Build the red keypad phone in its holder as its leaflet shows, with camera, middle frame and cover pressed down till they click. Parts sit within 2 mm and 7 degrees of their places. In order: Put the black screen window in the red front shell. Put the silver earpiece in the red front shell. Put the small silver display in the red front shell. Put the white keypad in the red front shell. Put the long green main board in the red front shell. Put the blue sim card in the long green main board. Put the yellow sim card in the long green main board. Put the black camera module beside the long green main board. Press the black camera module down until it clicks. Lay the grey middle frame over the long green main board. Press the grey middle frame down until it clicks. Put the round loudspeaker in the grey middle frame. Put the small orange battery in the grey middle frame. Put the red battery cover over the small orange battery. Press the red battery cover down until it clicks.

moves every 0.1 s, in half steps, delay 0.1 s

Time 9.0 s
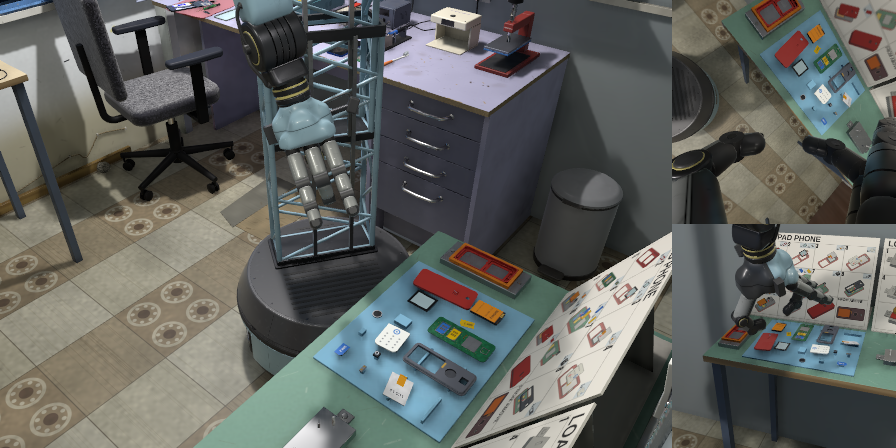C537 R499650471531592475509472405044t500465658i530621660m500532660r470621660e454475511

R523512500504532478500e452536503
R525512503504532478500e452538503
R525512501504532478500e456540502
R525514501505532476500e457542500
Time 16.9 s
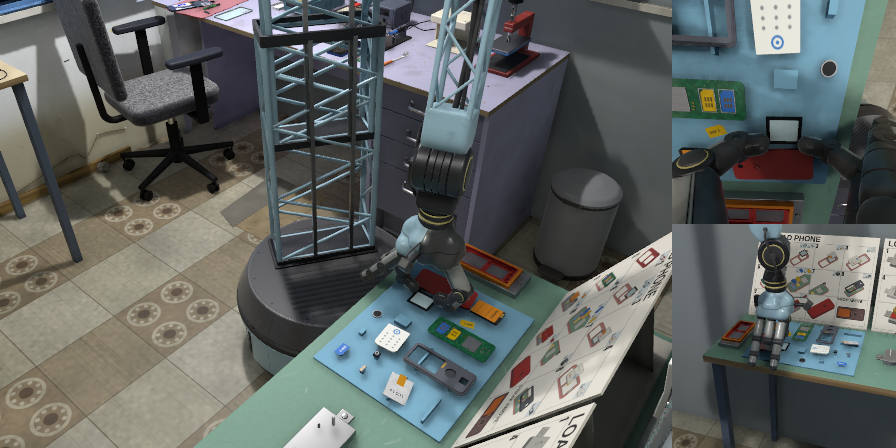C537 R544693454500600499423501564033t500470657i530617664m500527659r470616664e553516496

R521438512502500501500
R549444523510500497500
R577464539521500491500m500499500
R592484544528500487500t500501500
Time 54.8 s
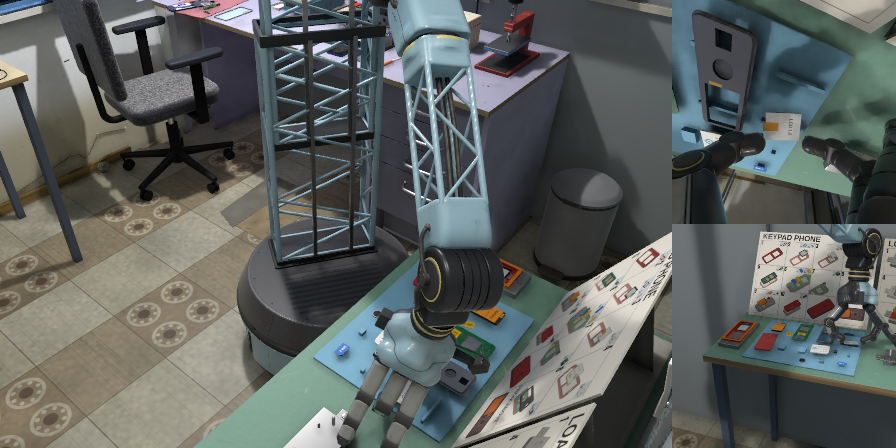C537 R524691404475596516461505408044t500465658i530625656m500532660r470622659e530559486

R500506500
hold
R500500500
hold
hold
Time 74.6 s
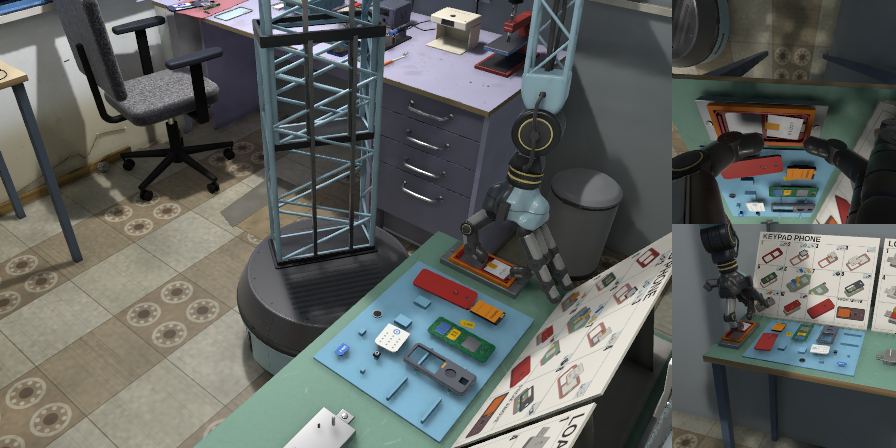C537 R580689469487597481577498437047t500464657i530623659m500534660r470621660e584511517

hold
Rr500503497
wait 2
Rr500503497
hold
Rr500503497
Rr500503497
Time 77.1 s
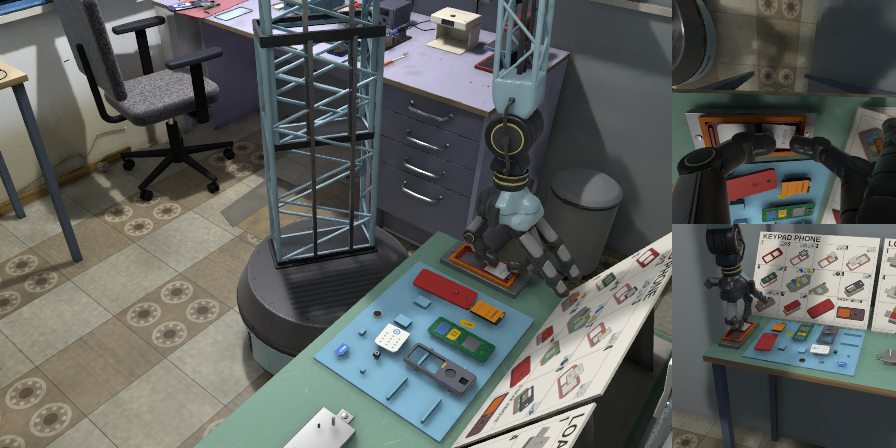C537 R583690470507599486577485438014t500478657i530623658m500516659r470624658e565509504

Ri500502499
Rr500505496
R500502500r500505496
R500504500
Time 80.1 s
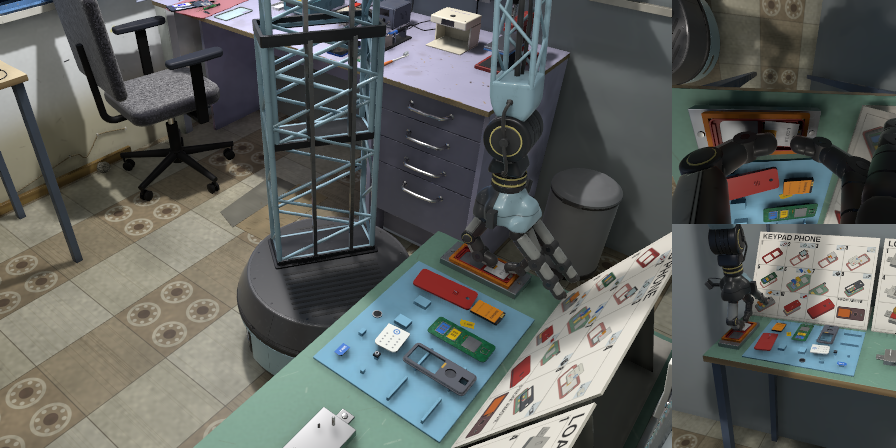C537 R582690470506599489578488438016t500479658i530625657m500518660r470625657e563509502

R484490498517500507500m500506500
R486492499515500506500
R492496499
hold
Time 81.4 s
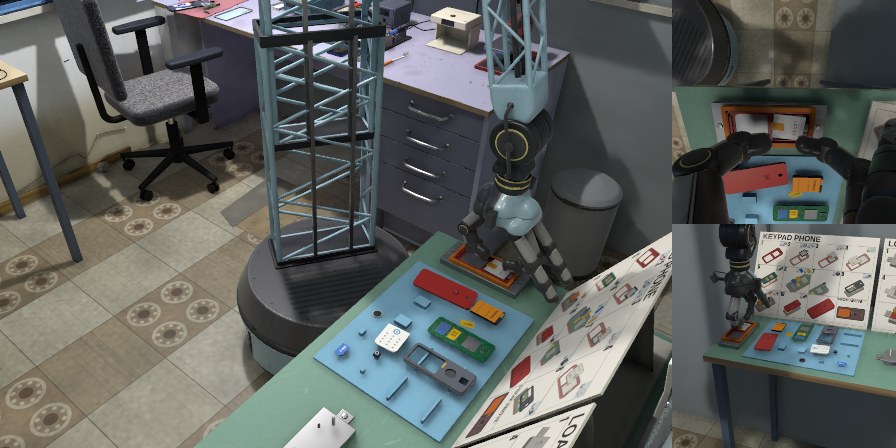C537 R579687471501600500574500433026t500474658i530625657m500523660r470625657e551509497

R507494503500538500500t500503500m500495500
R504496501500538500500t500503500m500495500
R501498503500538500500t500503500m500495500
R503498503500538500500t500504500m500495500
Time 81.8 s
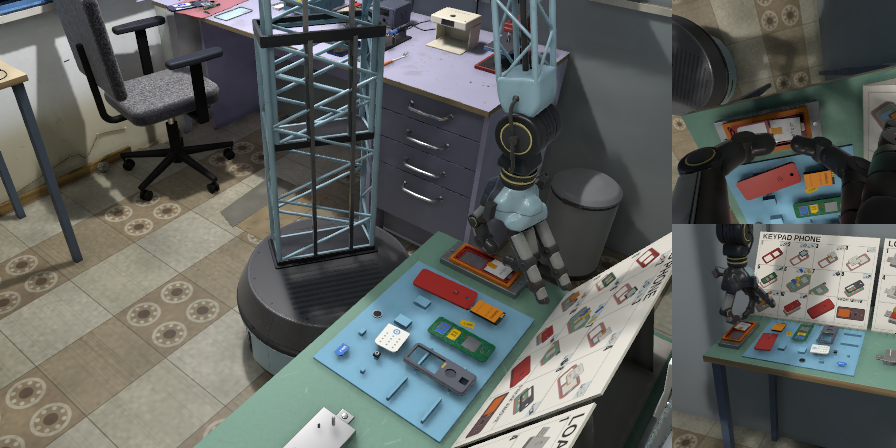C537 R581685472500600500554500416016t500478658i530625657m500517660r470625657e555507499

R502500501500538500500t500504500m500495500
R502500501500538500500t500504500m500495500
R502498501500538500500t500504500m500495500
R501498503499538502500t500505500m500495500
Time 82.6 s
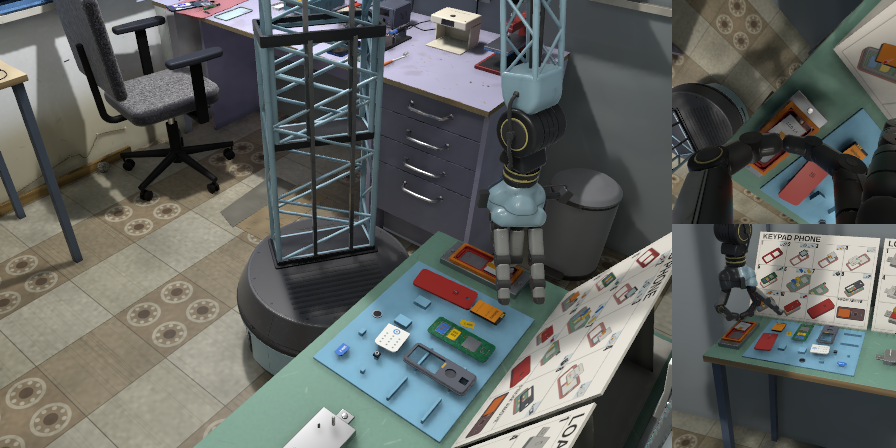C537 R582685472500600500500500400000t500486659i530625657m500508661r470625657e561506503

R501500503500538500500i500499501r500498501
R502500501500538500500i500498502r500498502
R502500501500538500500r500498502
R502500501500538500500r500498502
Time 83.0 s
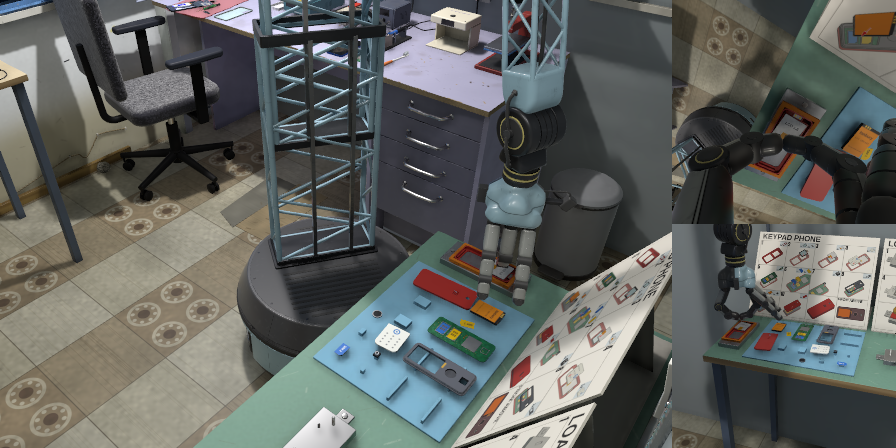C537 R582685473500600500472500404000t500487658i530624658m500508661r470623658e564506504

R502500501500538500500i500499501r500499501
R502498501502538501500
R501500503502538501500
R501500503499538502500
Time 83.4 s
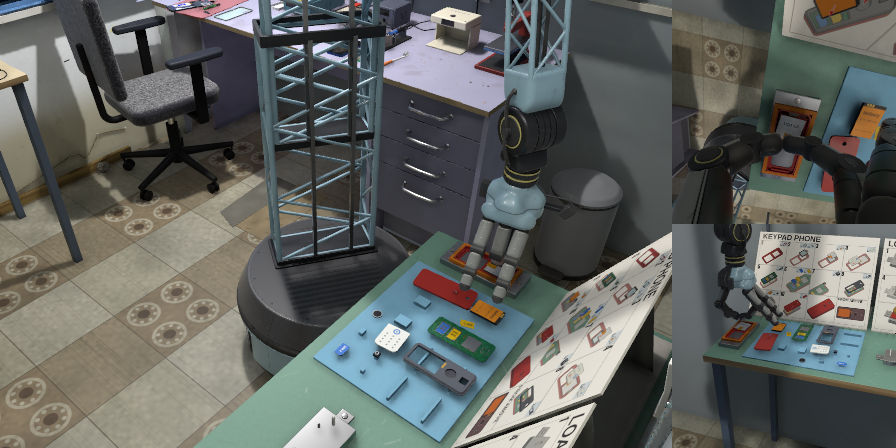C537 R583685473500600501443501418000t500487658i530623659m500507660r470622659e567506506

R501500503499538502500
R502498501500538500500
R502500501500538500500
R500500500500538500500
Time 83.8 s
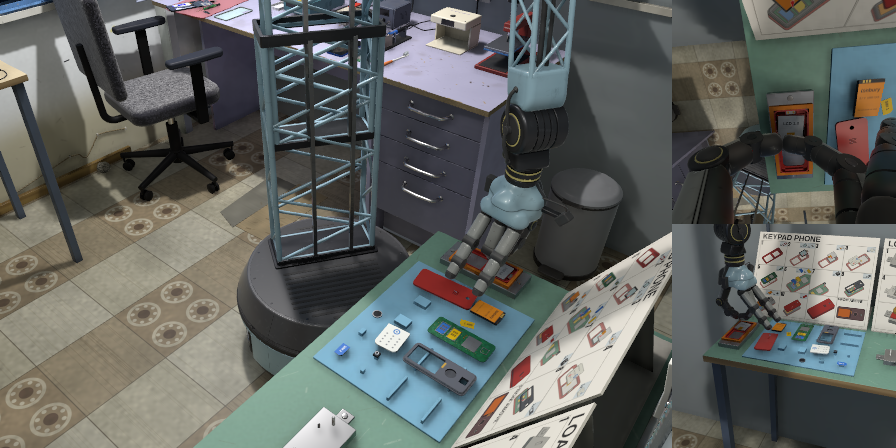C537 R583685473500600500425500434000t500487658i530622659m500507660r470623659e569506508

R503500503500538500500
R501500503499538502500
R502500501499538502500
R502500501500538500500
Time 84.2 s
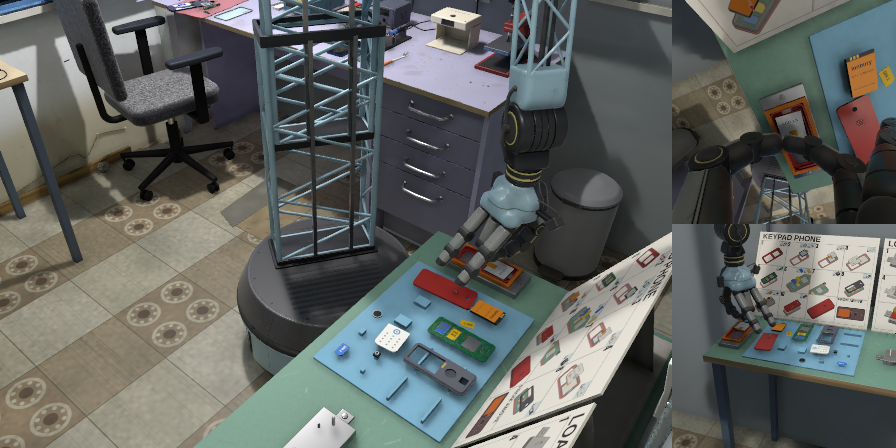C537 R584685473500600500409500458000t500487658i530622659m500507660r470623659e573507510

R500500500500538500500
R499500502500538500500e509502505
R504500501500538500500
R504500501499538502500
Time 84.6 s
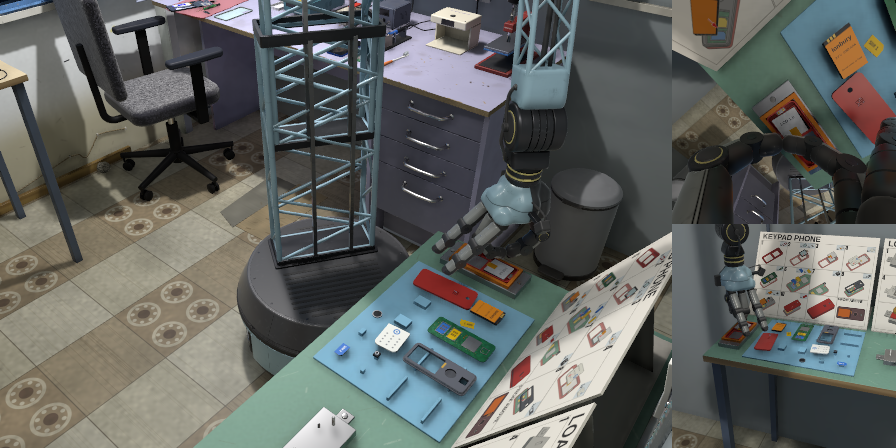C537 R584685474500600500401500485000t500487658i530622659m500507660r470623659e575507512

R502500501499538502500
R501500503500538500500
R501500503500538500500
R500500500500538500500
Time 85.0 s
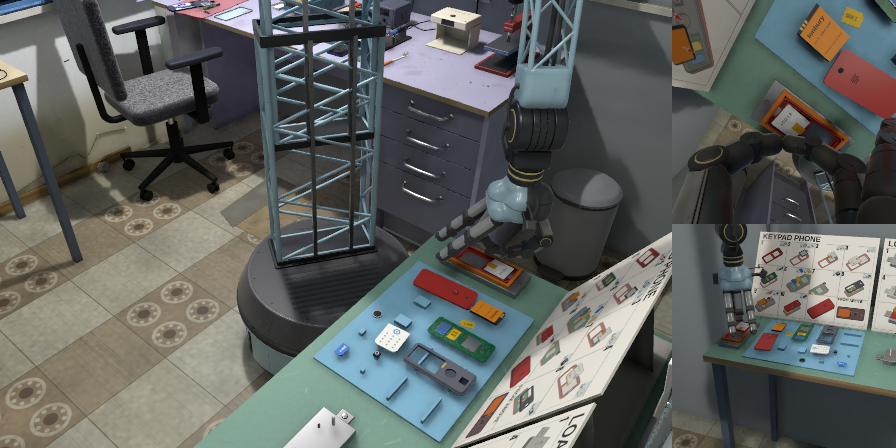C537 R585685474500600500401500514000t500487658i530622659m500507660r470623659e579508514

R502502501500538500500
R504502501500538500500
R504502501503536499500
R504502501508532497500
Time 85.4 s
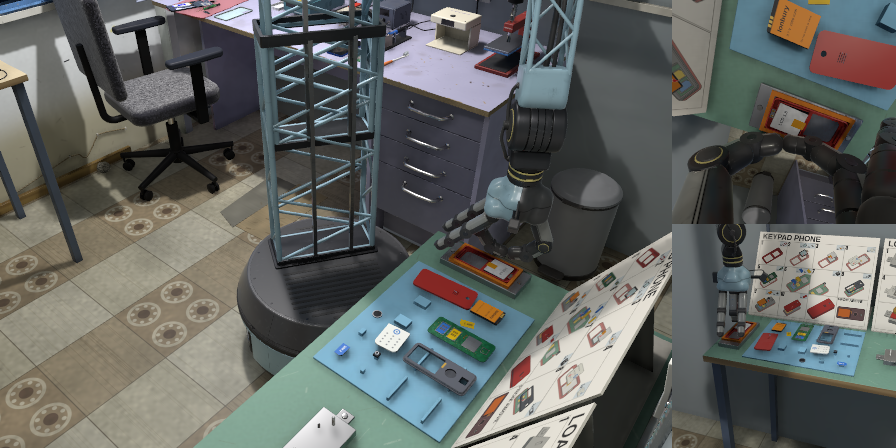C537 R585685474500600501409500541000t500487658i530622659m500507660r470623659e582509516

R504506501517524489500
R504510501524516482500
R502510501528514479500
R504510501526512478500
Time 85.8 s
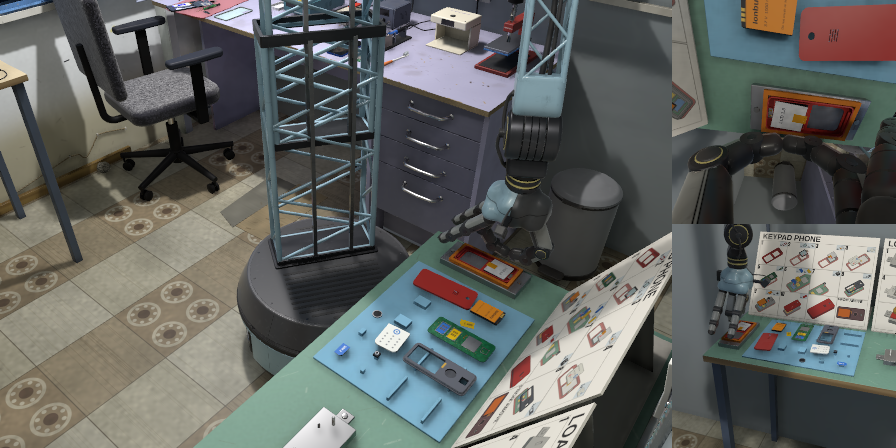C537 R586687475510599513419500559000t500487658i530622659m500507660r470623659e573513508

R506508502520508482500
R504506501513504488500
R500502500507502494500
R501500498503500497500
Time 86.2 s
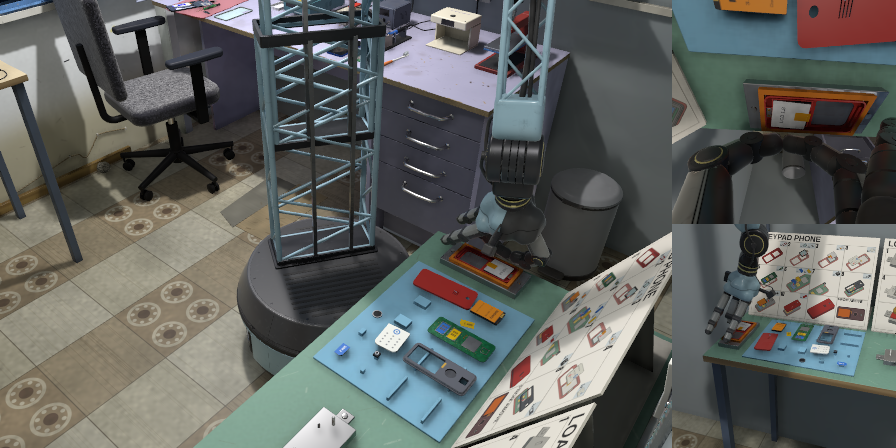C537 R587688476520595524422500563000t500487658i530622659m500507660r470623659e566516503

hold
R500500500
hold
hold
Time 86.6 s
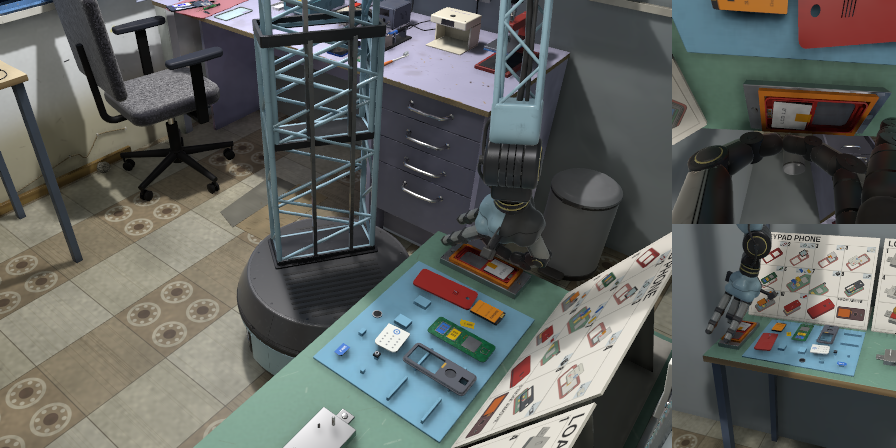C537 R587688476521594525422500563000t500487658i530622659m500507660r470623659e565517502

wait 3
R497504503
R494508504
hold
hold
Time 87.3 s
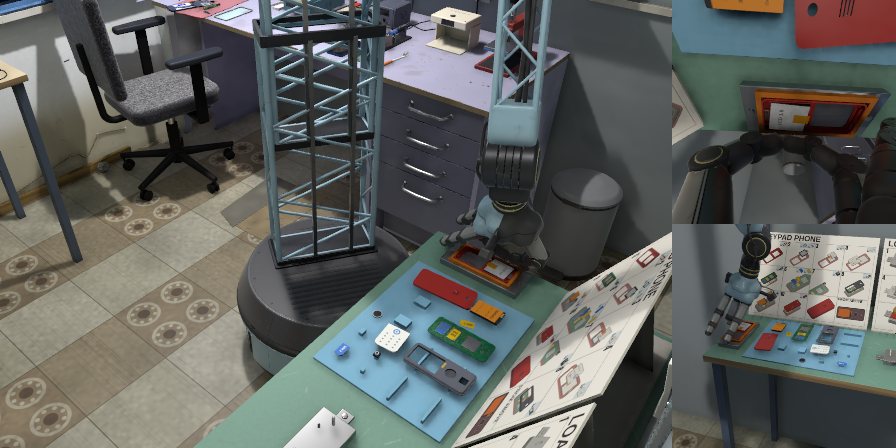C537 R587690476521594525422500563000t500487658i530622659m500507660r470623659e565517502

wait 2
R500502500
R500504500
hold
R499504502
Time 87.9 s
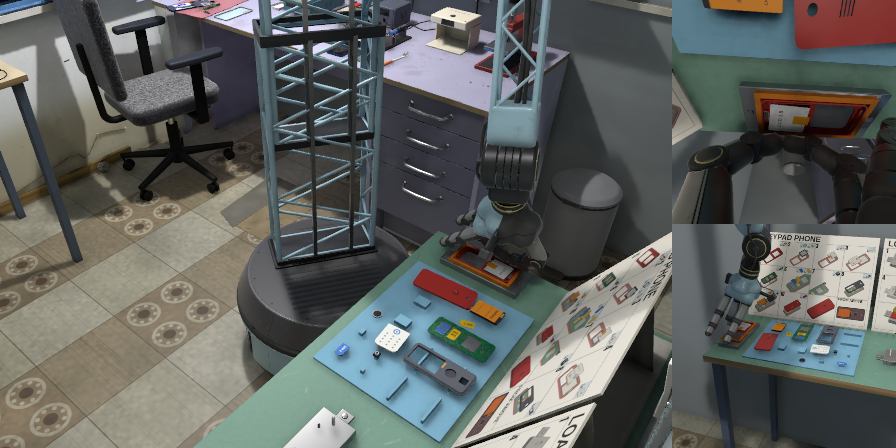C537 R587690476521594525422500563000t500487658i530622659m500507660r470623659e565518502

hold
R498504499
hold
R500500500
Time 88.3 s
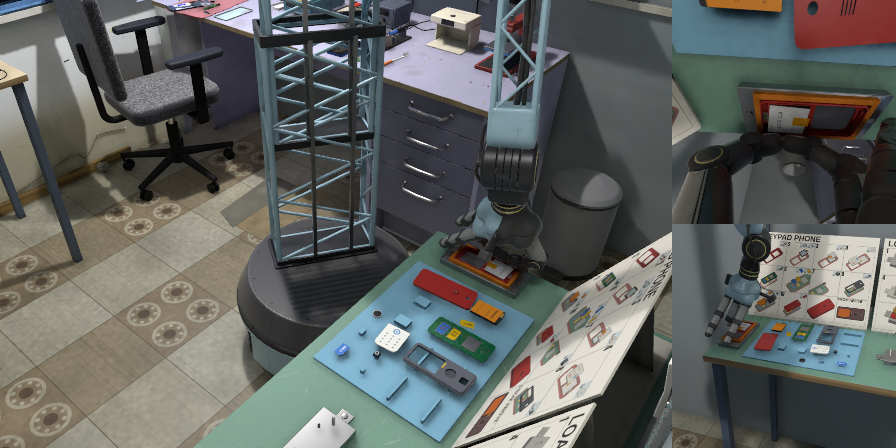C537 R587691476521594525422501563000t500487658i530622659m500507660r470623659e565518501

hold
hold
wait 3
R497498503501500503500
R496496505502500505500
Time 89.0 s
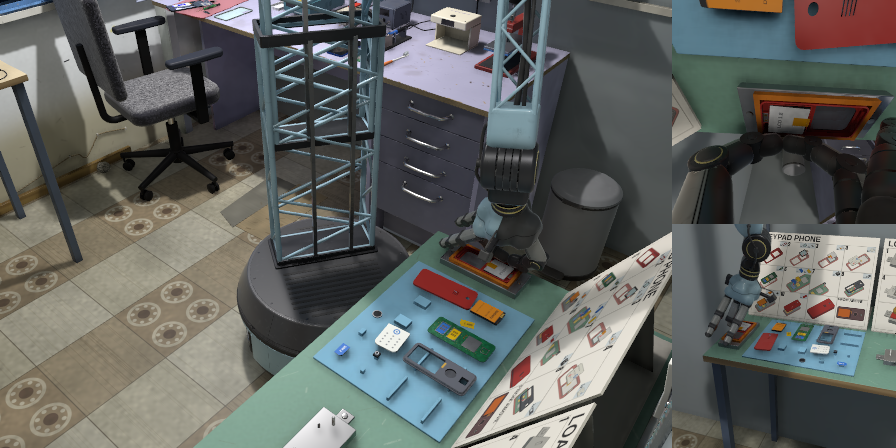C537 R587691476521594525422500563000t500487658i530622659m500507660r470623659e565518502

R493496508
R490498509
R486500509
R488500508
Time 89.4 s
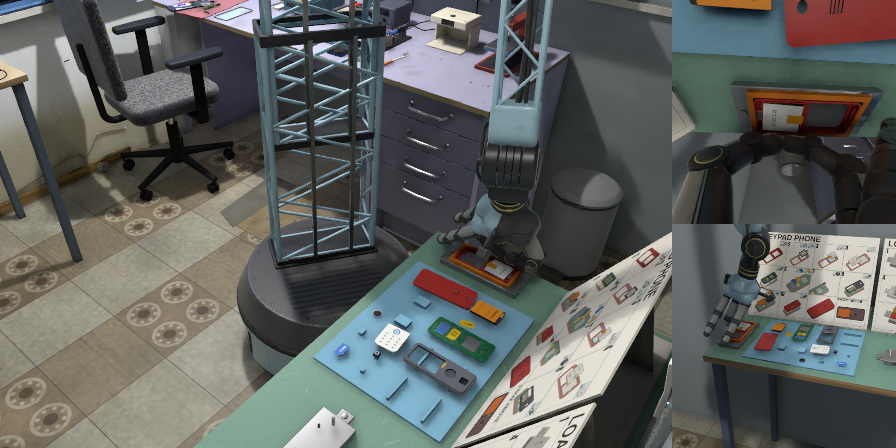C537 R585690478519595526422498563000t500487658i530622659m500507660r470623659e566517502

R493502506
R497502503
hold
R498500499
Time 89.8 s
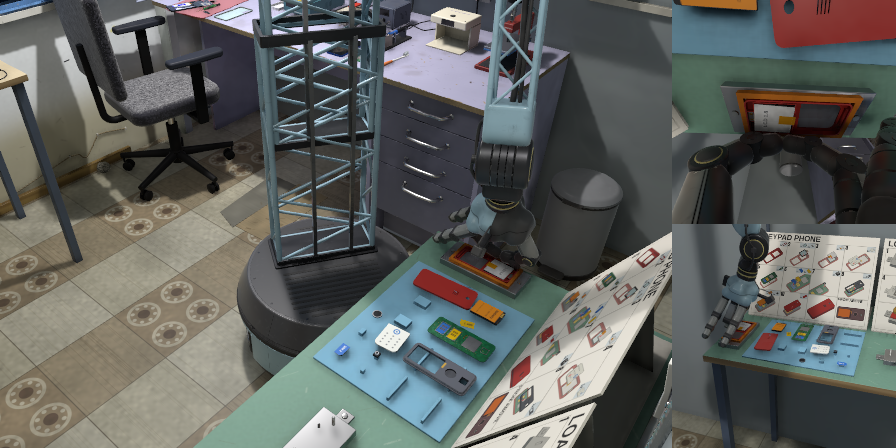C537 R583690479519595526422498563000t500487658i530622659m500507660r470623659e565517502

hold
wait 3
R498502499
R497502497
hold
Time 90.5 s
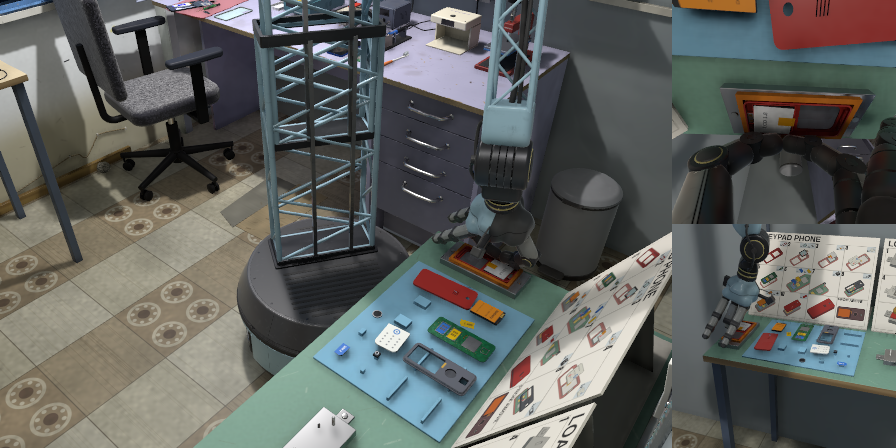C537 R583691479519595526422498563000t500487658i530622659m500507660r470623659e565517502

R499500497
R498500499
R497500497
hold
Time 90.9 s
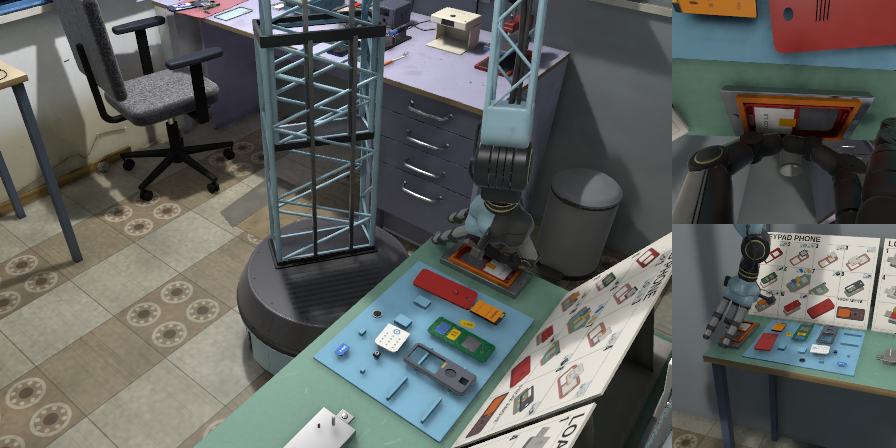C537 R583691478519595526422498563000t500487658i530622659m500507660r470623659e565518502

hold
hold
R500498500
R499494502
R499486502t500498500m500502500
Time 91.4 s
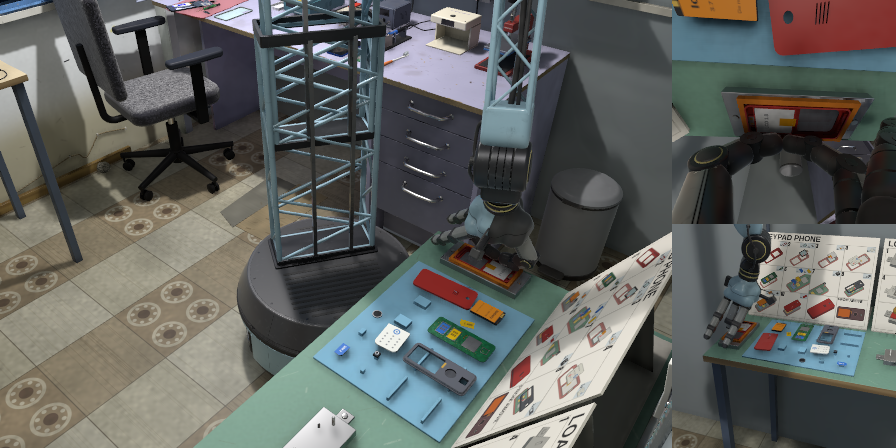C537 R583691478519595526422498563000t500487658i530622659m500507660r470623659e564518501

R500482500t500494500i500501498m500508500r500501499
Rt500491500i500502498m500512500r500502498
R500494500i500503497m500511500
Rr500503497
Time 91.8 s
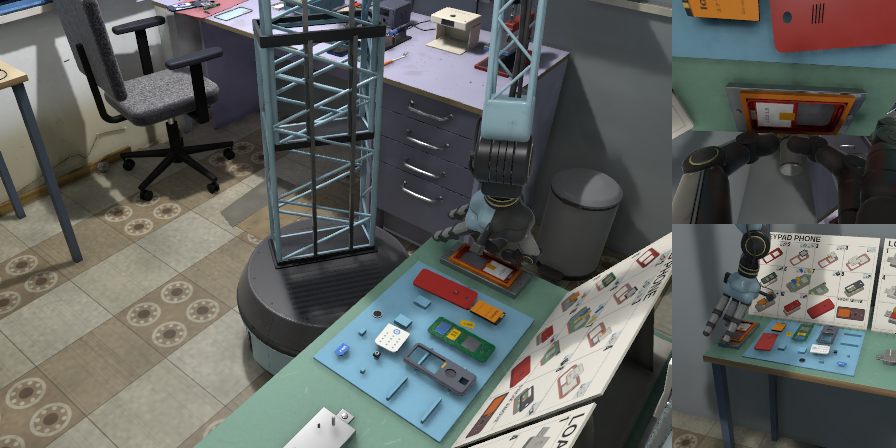C537 R583688478519595526422498563011t500481658i530621661m500515660r470622659e564515502

hold
Ri500505496
hold
Ri500503497r500504496
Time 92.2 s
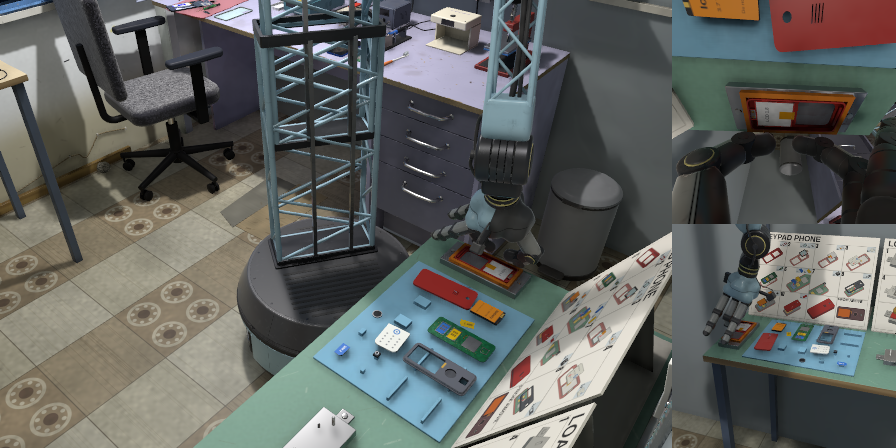C537 R583688478519595526422498563019t500478658i530624658m500520660r470622659e564515502

R498500499
hold
Ri500499500
R500498500
R499486497
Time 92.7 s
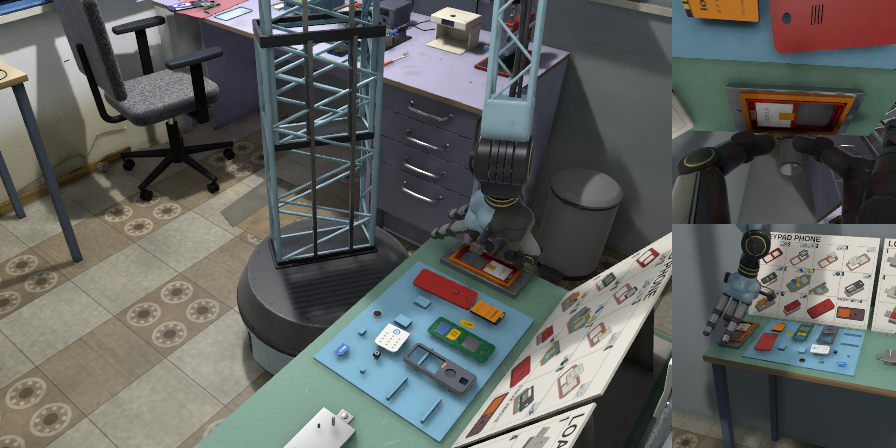C537 R582688478519595526422498563019t500477658i530625657m500520660r470622659e564515502

R494472493t500499500i500501500m500502500
R478464481497500501500t500495500i500500501m500505500
R457466466495498502500t500492500i500500501m500508500
R437478448492496505500t500489501m500510500
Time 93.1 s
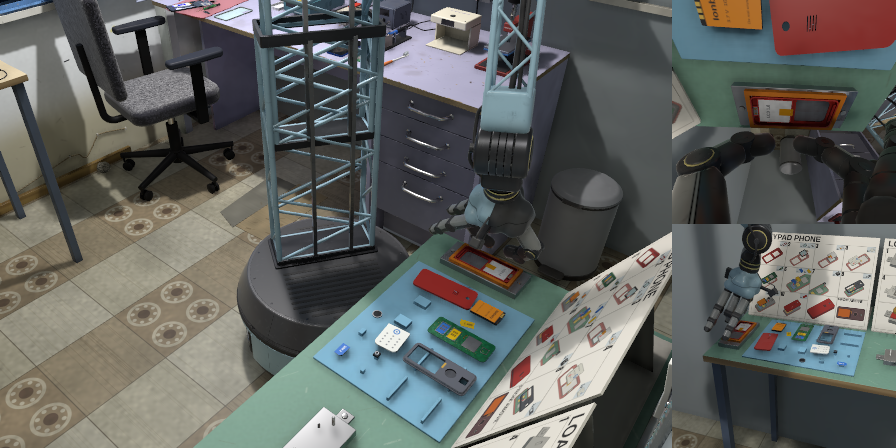C537 R581683476519595525422498563022t500476658i530626656m500522660r470622659e563511503

R425492439489496506500
R421500433488496508500t500495500
R421500433488496508500
R421500433486494509500
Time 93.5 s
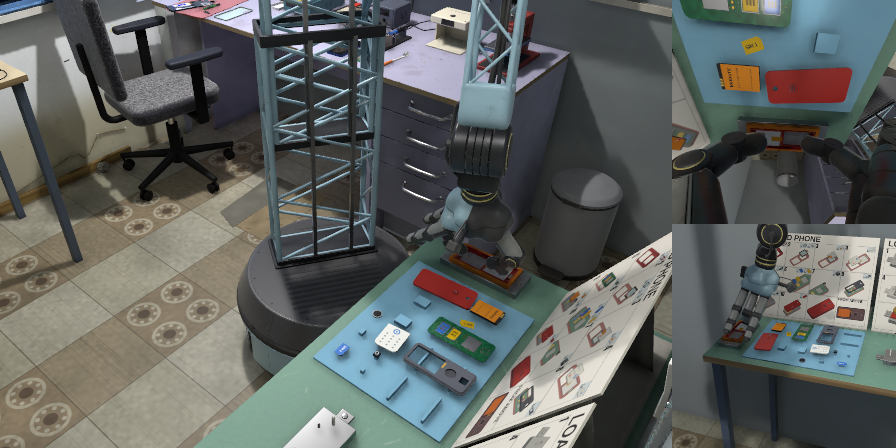C537 R564680462513597518421500561041t500467658i530624658m500531661r470622659e557509499

R420500435486494509500
R418500434486496509500
R418500434486496509500
R419500432484496509500
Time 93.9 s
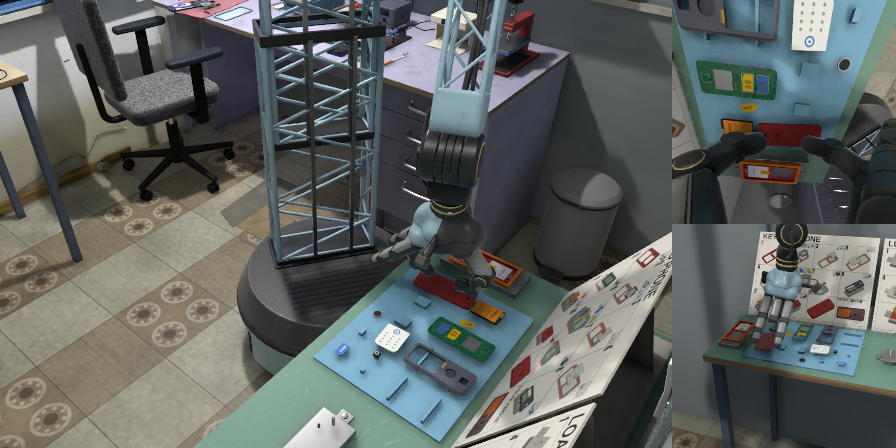C537 R549680449508599510419500558042t500466658i530624658m500532661r470622659e553511497

R422502435486496508500i500501499
R434514444489496506500
R448526456492498505500
R468532472
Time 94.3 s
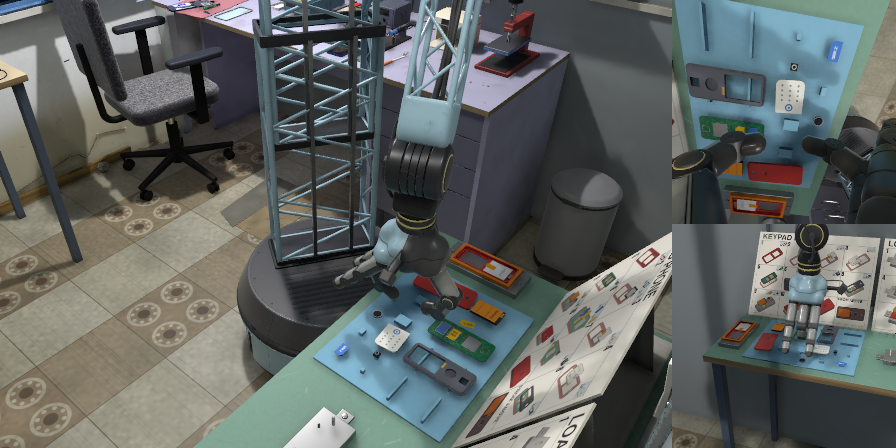C537 R533681435502600501417501555042t500466658i530624658m500532661r470622659e546514493

R481530484
R491520495497500501500i500502498
hold
hold
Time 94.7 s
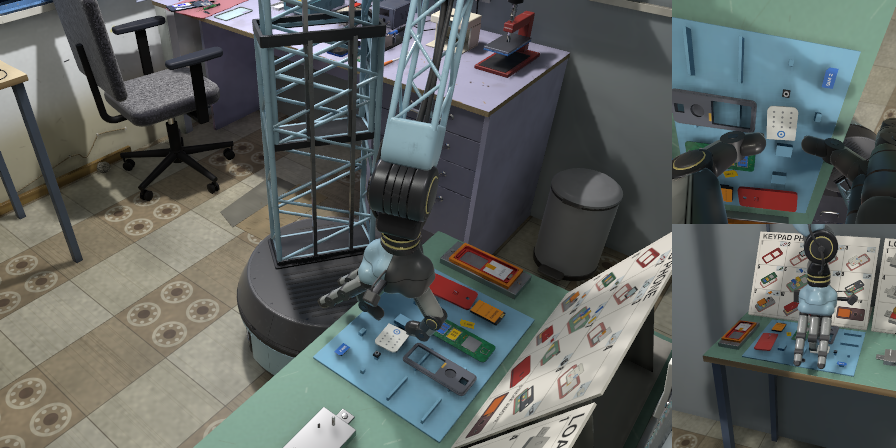C537 R528687431501600499416501555042t500466658i530623658m500532661r470622659e543520491

hold
hold
hold
hold
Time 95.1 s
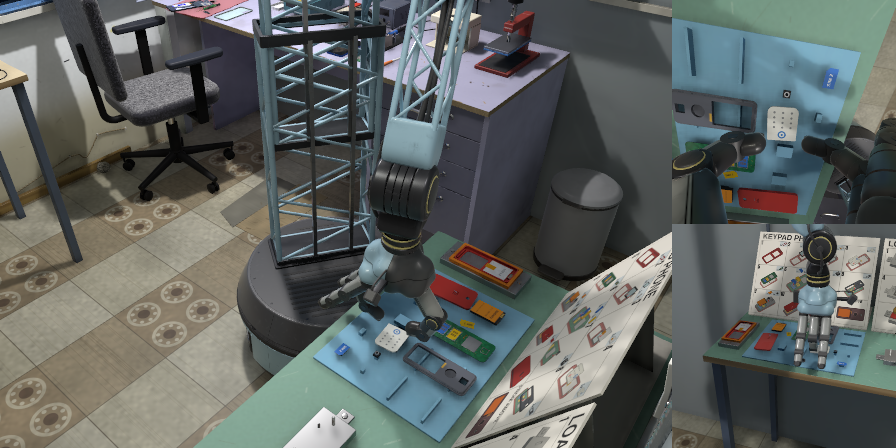C537 R528687431501600498416501555042t500466658i530623659m500532661r470622659e543520491

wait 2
R502504501
R504506500499500502500
R504506500
hold
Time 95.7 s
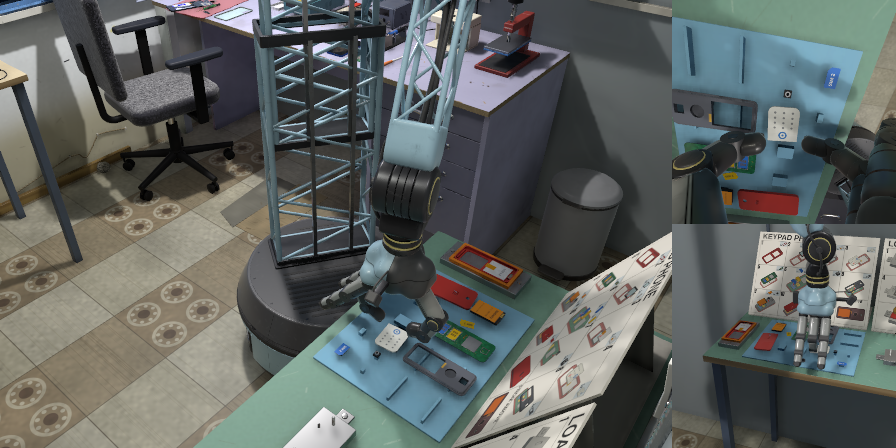C537 R528688431500600498416501555042t500466658i530623659m500532661r470622659e544521491

hold
hold
R499502502
R500504500
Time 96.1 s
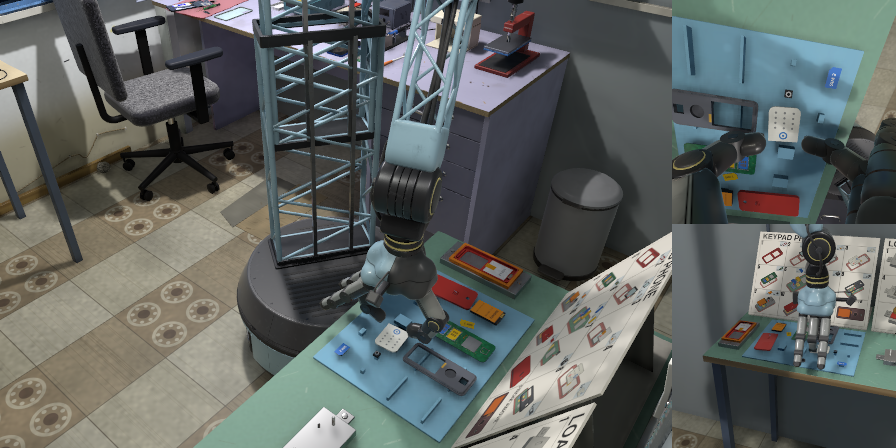C537 R529688431500600498416501555042t500466658i530623659m500532661r470622659e544521491

R500508500
R500508500
R499508502
R500508500
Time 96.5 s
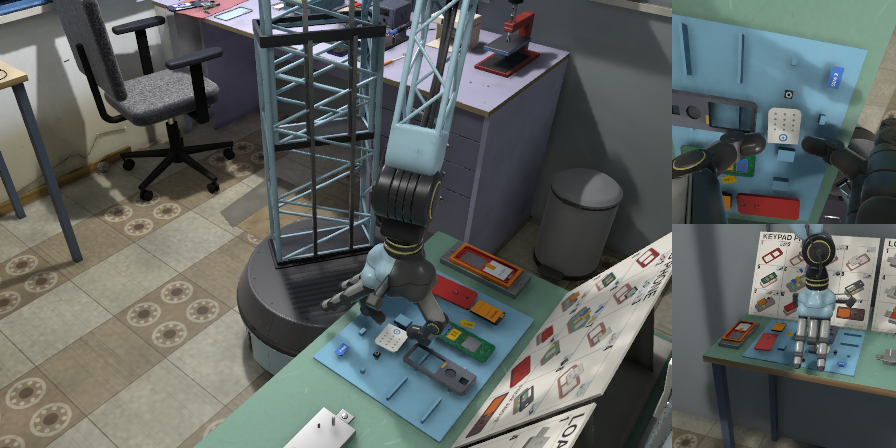C537 R529690431500600498416501555042t500466658i530623659m500532661r470622659e544522491

R500508500
R500508500
R500508500
R500508500
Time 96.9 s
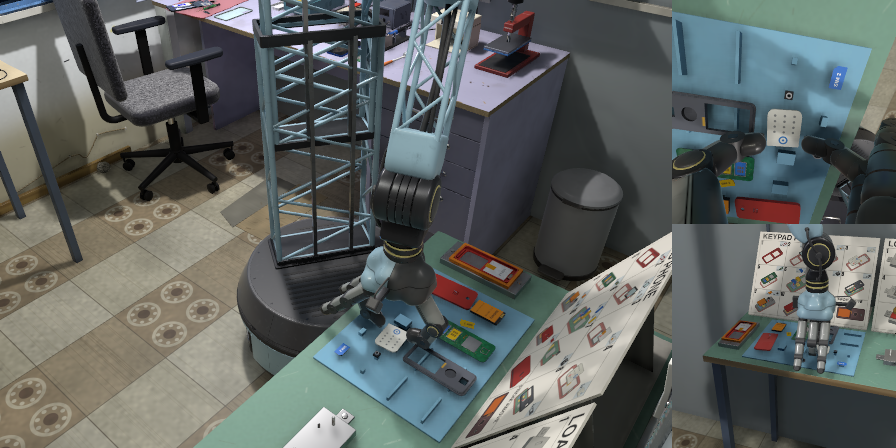C537 R529692431500600498416501555042t500466658i530623659m500532661r470622659e544524491

R500506500
hold
hold
hold
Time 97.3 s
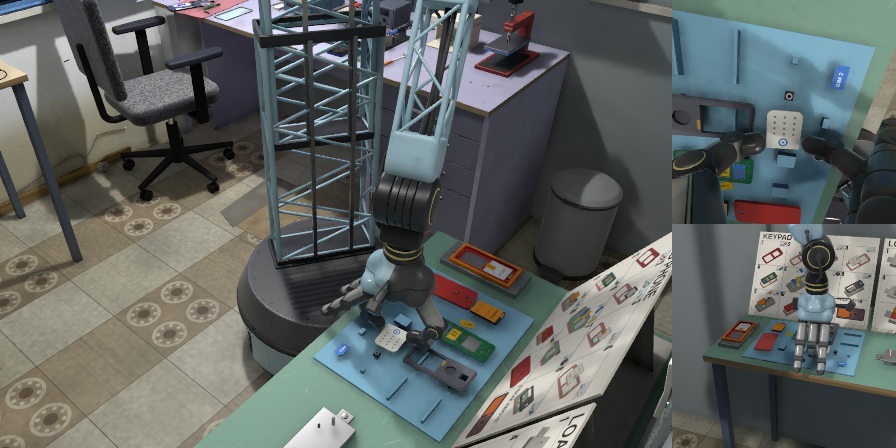C537 R529693431500600498416501555042t500466658i530623659m500532661r470622659e544525490

Rt500505500i500502498m500496500r500502498
Rt500506500m500494500
hold
Rt500504500m500495500r500503497
Rt500499499m500498498
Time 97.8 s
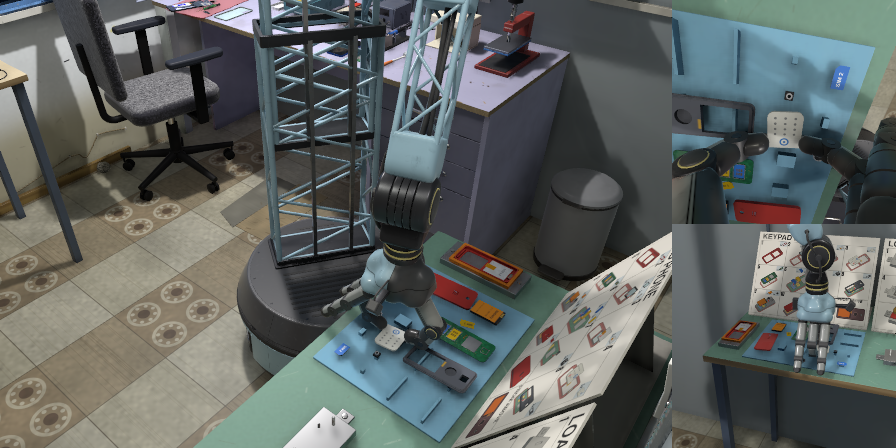C537 R529693431500600498416501555035t500470658i530622659m500528661r470621660e544525490

Ri500500499m500497498r500501499
Rt500500499i500499501
Ri500499501r500500499
Rr500500499
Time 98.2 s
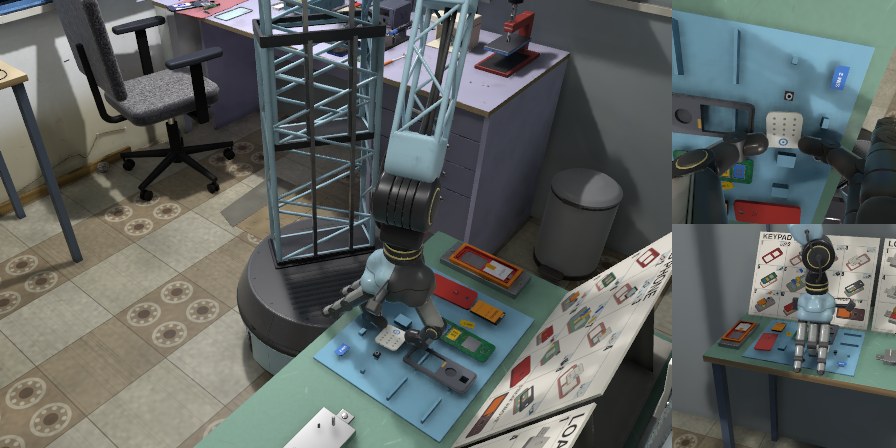C537 R529693431500600498416501555035t500469658i530619662m500527660r470620661e544525490

hold
hold
R500488500
R501472503502504501500
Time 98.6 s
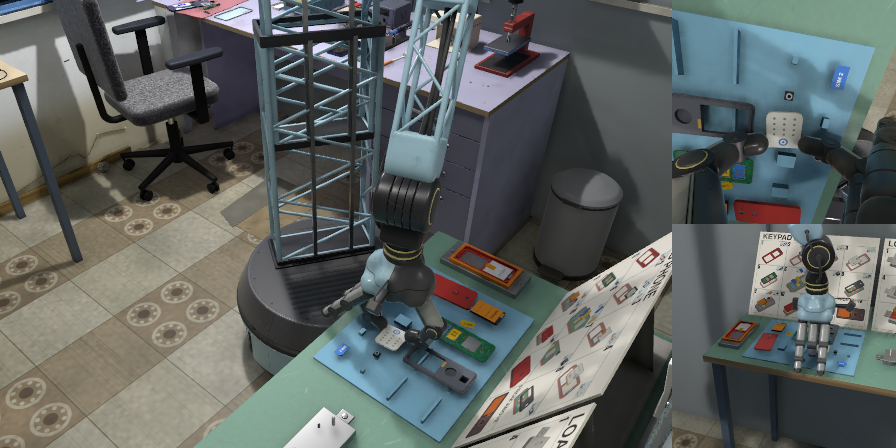C537 R529693431500600498416501555035t500469658i530620661m500527660r470615665e544525490

R509452510500512500500
R518444520500518500500
R524456526499526497500
R527474530500532494500
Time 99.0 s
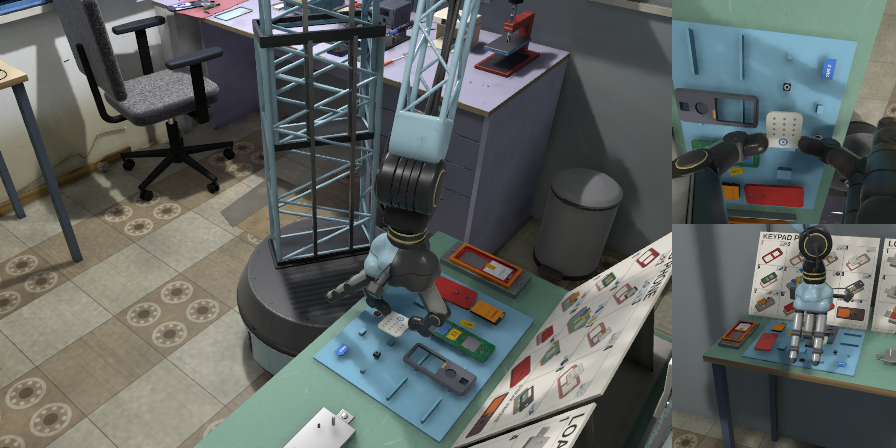C537 R530684433500600498421501561035t500469658i530620661m500527660r470614666e547517493

R529488531499536491500
R530496533499536491500
R533498536499534491500
R535500537499534491500
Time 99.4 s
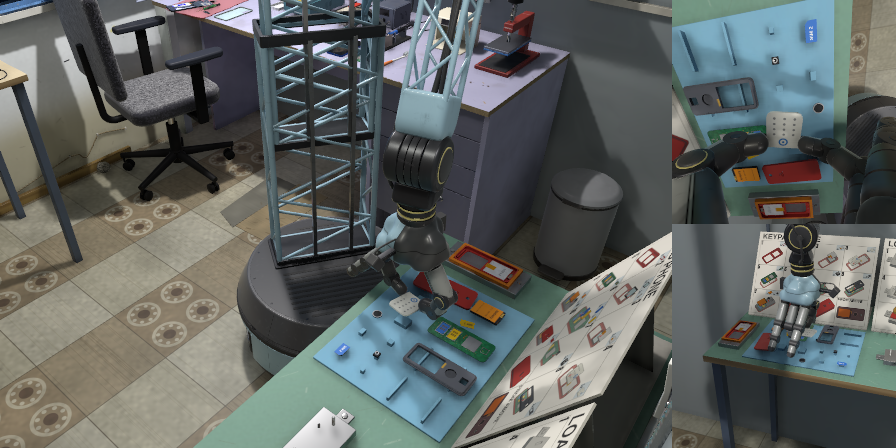C537 R537681441505600496441506581035t500469658i530620661m500527660r470614666e547509495

R533500536500534489500
R533498536502534490500
R533498536502536490500
R535500537502536490500
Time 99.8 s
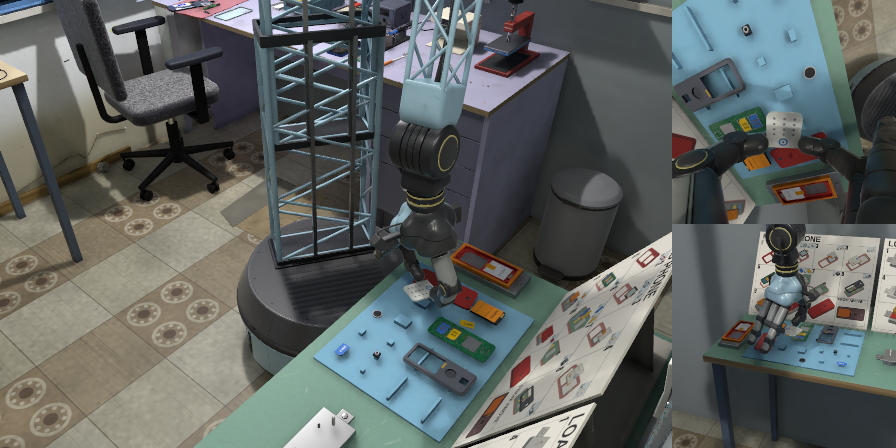C537 R545680448511599494464510593035t500469658i530620661m500527660r470614666e544504495

R533500536502534488500
R533500536502534488500
R533500536504534491500
R536498535504534491500
